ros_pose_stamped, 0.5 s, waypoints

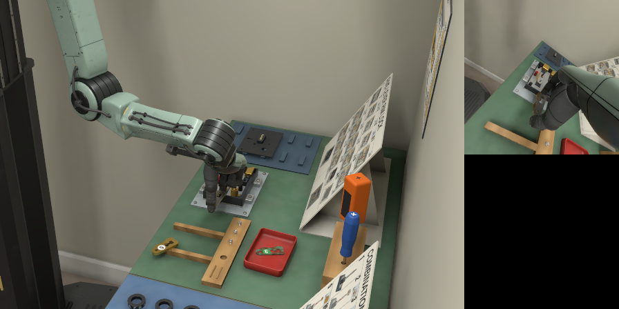R 457 -73 64, -5 2 -100, 18 98 1, 39, tips 19 16 149, 19 95 150, 8 53 81, -13 50 71. Base. Camera 631 -1249 899, -10 85 -52, 99 14 4
pose: {position: {x: 0.4565, y: -0.0733, z: 0.0637}, orientation: {x: -0.089, y: -0.996, z: -0.006, w: 0.028}}
gripper: {position: 0.0389}
thumb: {thumb_x: 0.0192, thumb_y: 0.0158, thumb_z: 0.1489}
index: {index_x: 0.0192, index_y: 0.0948, index_z: 0.1499}
middle: {middle_x: 0.0082, middle_y: 0.0526, middle_z: 0.0806}
ring: {ring_x: -0.0133, ring_y: 0.0502, ring_z: 0.0714}
base: {forward: 0.0000, left: 0.0000, turn_left: 0.000}

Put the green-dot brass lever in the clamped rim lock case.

pose: {position: {x: 0.4600, y: 0.0219, z: 0.0630}, orientation: {x: -0.068, y: -0.997, z: -0.009, w: 0.028}}
gripper: {position: 0.0239}
thumb: {thumb_x: 0.0212, thumb_y: 0.0208, thumb_z: 0.1489}
index: {index_x: 0.0195, index_y: 0.0898, index_z: 0.1497}
middle: {middle_x: 0.0082, middle_y: 0.0525, middle_z: 0.0811}
ring: {ring_x: -0.0132, ring_y: 0.0498, ring_z: 0.0717}
